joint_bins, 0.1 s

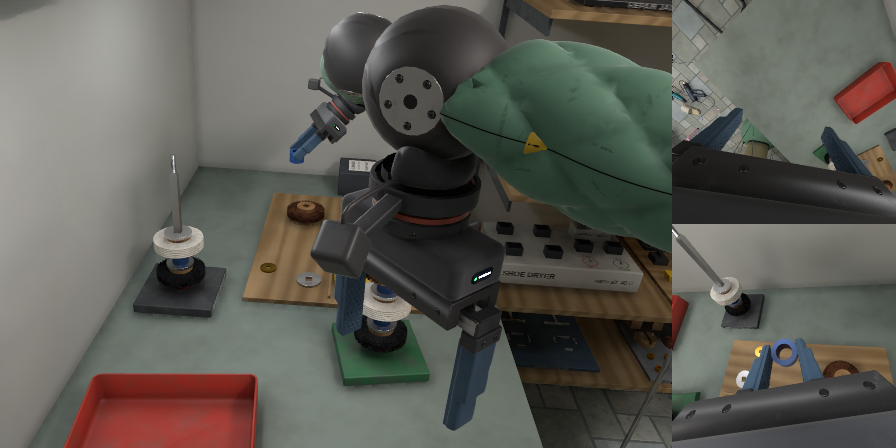R joints 106 29 100 109 -56 -89 60, 343 -956 255, 64 -29 -71, -41 -91 0, 33. L joints 106 12 -89 78 104 -97 67, 826 -124 475, 0 0 -100, 0 -100 0, 110. Torso joints 718. Base. Camera 1091 112 777, -56 -68 -48, -79 61 6

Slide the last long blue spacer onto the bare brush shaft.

128 124 125 124 124 124 131 0 128 128 128 128 128 128 128 255 129 128 128 128
